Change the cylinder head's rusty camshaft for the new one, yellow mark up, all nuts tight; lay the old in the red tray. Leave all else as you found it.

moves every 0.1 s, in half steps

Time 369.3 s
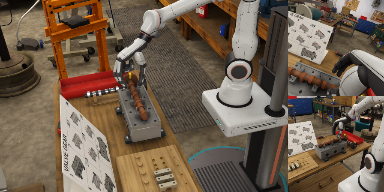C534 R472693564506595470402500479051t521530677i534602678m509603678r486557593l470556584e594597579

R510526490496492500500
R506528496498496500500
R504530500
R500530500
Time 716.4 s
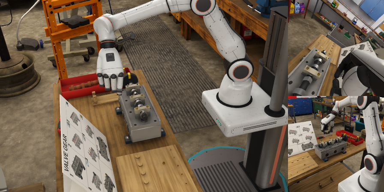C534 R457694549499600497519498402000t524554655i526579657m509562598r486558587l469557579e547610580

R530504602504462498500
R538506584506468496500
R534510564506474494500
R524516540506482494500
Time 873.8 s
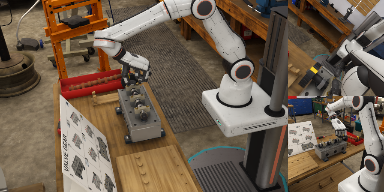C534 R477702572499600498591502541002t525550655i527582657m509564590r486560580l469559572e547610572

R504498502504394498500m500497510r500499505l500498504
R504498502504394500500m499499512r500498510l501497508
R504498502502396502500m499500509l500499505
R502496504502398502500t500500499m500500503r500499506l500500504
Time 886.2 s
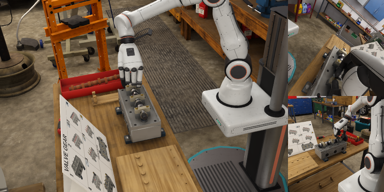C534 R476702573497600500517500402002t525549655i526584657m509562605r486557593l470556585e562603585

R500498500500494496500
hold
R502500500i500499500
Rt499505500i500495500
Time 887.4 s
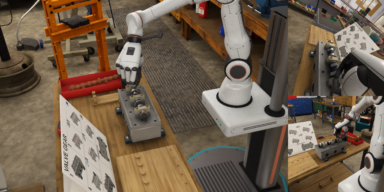C534 R476702573501600500461500408000t524553654i526578656m509562602r486557590l470556582e573599584

R504498504502592504500r500501497l501501497
R504498502502582502500i501496498m500500497r500501497
R504498500502570504500t501505498i501495498m500500497l500501498
R504498500502562504500m500500497r499501497l500500498
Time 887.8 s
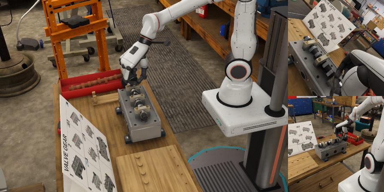C534 R476702574501600500416501445000t524553654i526578657m509562598r486558587l470557579e591597579

R504498500502554504500
R504498500502548502500t501507497i501493497m500500497r499501497l500501498
R504498498502544502500
R504500498502538502500t501508497i501492496m500501497r500501497l501501498
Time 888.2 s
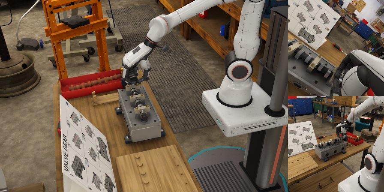C534 R476702574501600499402500478000t524554655i526578657m510562595r485559584l469558577e601597578

R504500498502536502500t502509496i502491495m500501497l501500498
R504500500502534500500i502490495r500501497l501500498
R504500500500532500500t501510495i502489494m500500497l500501498
R502500498500534500500
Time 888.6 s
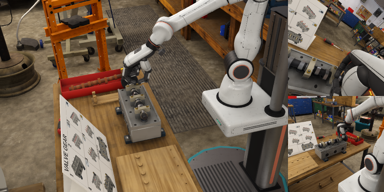C534 R477702574500600499400500504000t524554655i526578657m510563591r486560581l469559574e604598579

R502500498502534500500m500500498r500501498l500501498
R502500498502536500500
R502500500502540500500
R502500498502546500500
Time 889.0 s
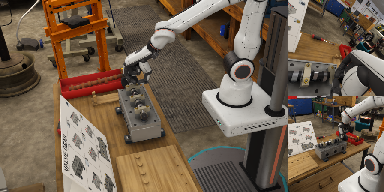C534 R477702574500600499406500534000t524554655i526578657m510563590r486560580l469559573e604598580

R504500498502552500500
R504498498502558500500
R504500496502570498500
R504500496502580498500m500501499
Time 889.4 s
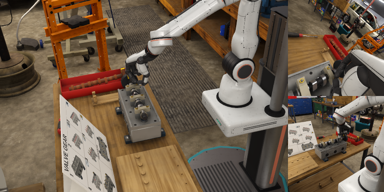C534 R477702574499600499433500574000t524554655i526579657m510563590r486560580l469559573e597597580

R504502494502588498500
R504502494500592498500
R504502494500598498500
R502502494500602496500
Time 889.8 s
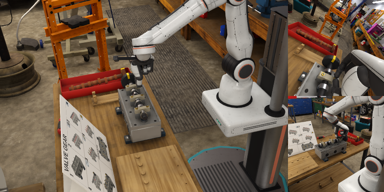C534 R478702574498600499499501600000t524554655i526579657m510564589r486560580l469559573e578598573

R502502494500606496500
R500502494500606498500
R500502494500606498500
R500502496498606498500
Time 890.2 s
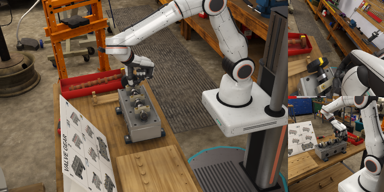C534 R478702573499600500572500570000t524554655i526578657m510564589r486560580l469559573e556606569

R498502496498608498500
R498500498498608498500
R498500498498608500500
R498500498498606502500
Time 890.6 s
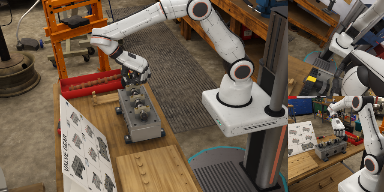C534 R477702572500600501600500495000t524554655i526578657m510564589r486560580l469559573e543612574

R498502500496602502500
R500502502496598502500
R500500502496566500500
R502500500496528502500
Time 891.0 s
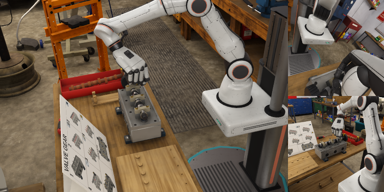C534 R476702572501600500580499439000t524554655i526578657m510564589r486560580l469559573e545611582

R502500500
hold
Rt501509496i502490495
R502500500500490500500t501504498i501496498
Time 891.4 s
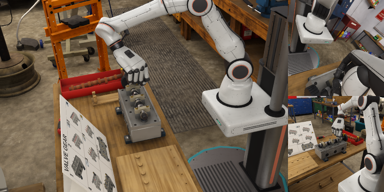C534 R476702572500600499580500440000t524554655i526578657m510564589r486560580l469559573e546610582

R502500500500480500500t500499500i500501500
R504500500500452500500
R504498500500420500500t500498500i500502500
R504498498502402500500t500497500i500503500
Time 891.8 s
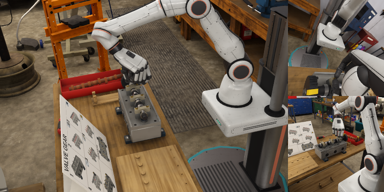C534 R477702572499600498598501480000t524552655i526580657m510564589r486560580l469559573e544612579

R504498498502396500500t500496500i499504500
R504498500504396498500t500498500i499504500m500499504r500499502l500499502
R504498502504396498500m499499508r500498506l500500504
R504500502504394500500m499499508r500498505l500498505
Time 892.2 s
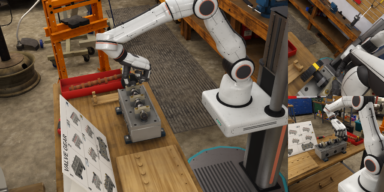C534 R477702572500600498583501555002t524549655i525584657m509563595r486559584l468559575e548609571

R506498502502394500500m500499506r500498509l502496506
R504496502502396500500m500500503l501497507
R502496502502396502500m500500503r500499506l501499505
R502496504502398502500m500500503r500500503l501500503
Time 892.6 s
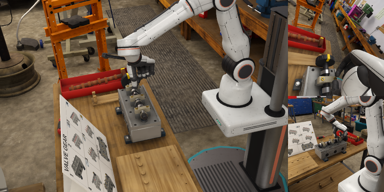C534 R478702573501600498518502598002t524549655i525584657m509562599r486557592l469556583e565602570

R504496504502398502500m500500503r500500503l501500502
R502496504502402502500m500500503
R502496504500408502500m500500503
R500494504500410502500m500500503
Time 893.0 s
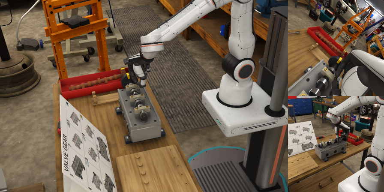C534 R478702574502600499448501585002t524549655i525585657m509562603r486557594l470555584e586597576

R498494504500412504500m500500503
R498494504498422504500
R500496504498432504500
R500496504498440504500
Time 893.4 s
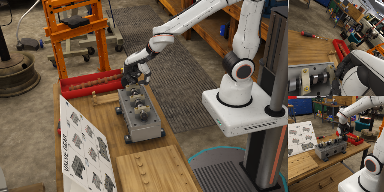C534 R477702574501600500410501544002t524550655i525585657m509562605r486557594l470555584e601597580

R500498502498448502500
R498498502498454502500
R498498502500460504500
R500496502500466502500
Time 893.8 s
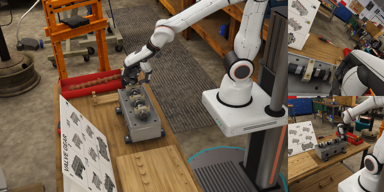C534 R477702574501600501401501512002t524550655i525585657m509562605r486557594l470555584e605598579

R500498502498466502500
R498498502498466502500
R498498502498466500500
R498498500498466500500
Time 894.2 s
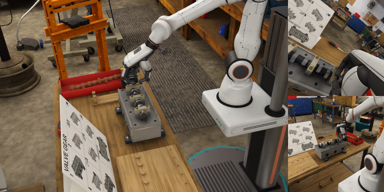C534 R477702574500600501401501486002t524550655i525585657m509562605r486557594l470555584e603597578

R500500500498464500500
R500498500498460500500
R498498500498458500500
R498498500498452500500
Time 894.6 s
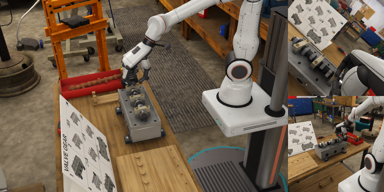C534 R476702574500600501410500456002t524550655i525584657m509562605r486557594l470555584e598597578

R498498500498446500500
R498500500498438500500
R500502500498428500500
R500502500498420498500
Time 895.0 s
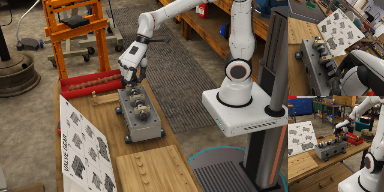C534 R476702573498600501443500418002t524550655i525584657m509562605r486557594l470555584e586597580

R500500500498412496500
R500502500498406496500
R500502498500400496500
R500502498500418496500
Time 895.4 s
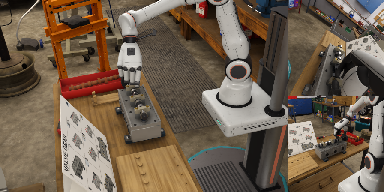C534 R476702573497600500510500401002t524550655i525584657m509562605r486557594l470555584e566601585

R500502498500458496500
hold
R504500502500500496500
hold
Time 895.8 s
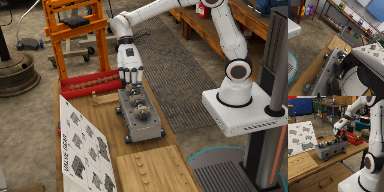C534 R476702573499600500521500402002t524550655i525584657m509562605r486557594l470555584e560604586

R502498500
Rt500505500i501494500
R502498500500504500500
R502498500500508500500i501494500
R502498500500514500500t500499500i500494500
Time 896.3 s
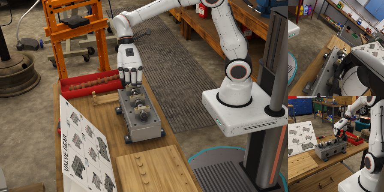C534 R476702573499600500518500402000t524553655i526580657m509562605r486557594l470555584e560603586

R502500500500524500500t500501499i500498499
R502500502500536500500t501503497i501497497m500500498r500500498l500500498
R502500504500554502500t501504498m500500496r500500496l500501497
R502498504500578502500t501505498i501496498m500500495r500500496l500501497
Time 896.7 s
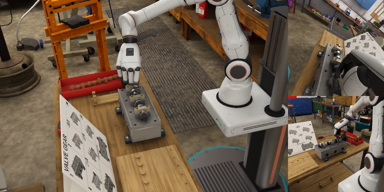C534 R476702573501600500496500400000t524553654i526578656m509562604r486557593l470555583e567601585

R504498504500592502500m500500496r500501496l501501497
R504498504500592504500t501506498i500495498m500500496r500501497l501501497
R504498502502586504500i500494498m500500496r500501497l500501497
R504498502502572504500t501507497m500500496r499501497l500501497
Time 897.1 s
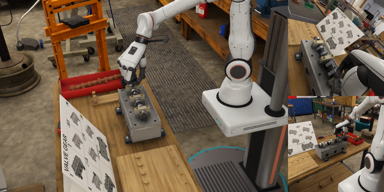C534 R476702574501600499430501429000t524553654i526578657m509562598r486558588l470557579e587597580

R504498500502562504500i501493497r499501497
R504498500502556502500t502508497m500501497r500501497l500500498
R504498500502550502500i502492496r500501497l500500498
R504498500502542502500t502509496i502491495m500501497r500501497
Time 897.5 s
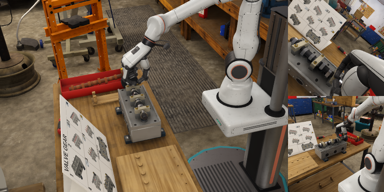C534 R476702574501600499406501466000t524553655i526578657m510563594r486559584l469558576e598597578

R504500500502538502500l501501498
R504500500502536502500t502510495i501490494m500500498r500501498
R504500500502534502500
R504500500502534500500t502511495i502489494m500500498r500501498l500501498
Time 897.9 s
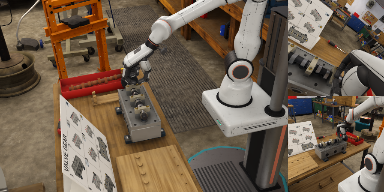C534 R476702574500600499400500493000t524554655i526578657m510563592r486560582l470559574e604597578

R504500500502534500500
R502500500502534500500
R502500500502536500500m500501499r499501499
R502498500502538500500
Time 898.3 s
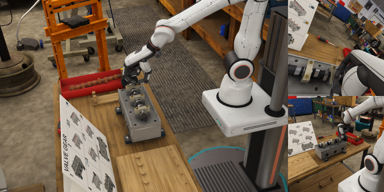C534 R477702574500600499401500517000t524554655i526578657m510563590r486560580l469560573e605598580

R504498500502542500500
R504500498502552500500
R504498498502558500500
R504500498502568500500
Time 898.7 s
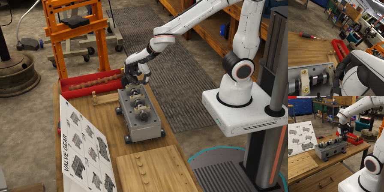C534 R477702574499600499417500556000t524554655i526578658m510564590r485561580l469560573e601597580

R504500496500578498500
R504502496500588498500
R504502494502592498500
R504502494502596496500
